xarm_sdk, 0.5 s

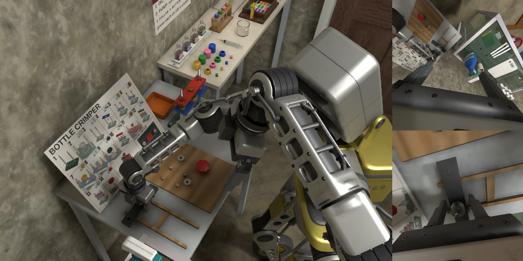R 567 -65 820, 0 0 -100, -85 53 0, 52. L 316 119 1349, 29 -1 -96, 0 100 -1, 110. Base. Camera 386 533 1953, -1 -63 -78, -100 3 0
right.set_servo_cartesian([566.6, -65.0, 820.2, -179.8, 0.1, -121.9])
right.set_gripper_position(402)
left.set_servo_cartesian([316.0, 119.4, 1349.1, -179.6, 17.0, -179.6])
left.set_gripper_position(850)
base.move(0.0, 0.0, 0.0)

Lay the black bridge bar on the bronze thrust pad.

right.set_servo_cartesian([566.7, -65.0, 825.1, -179.8, 0.1, -121.9])
right.set_gripper_position(170)
left.set_servo_cartesian([316.3, 119.5, 1349.0, -179.6, 17.0, -179.6])
base.move(0.0, 0.1, 0.0)
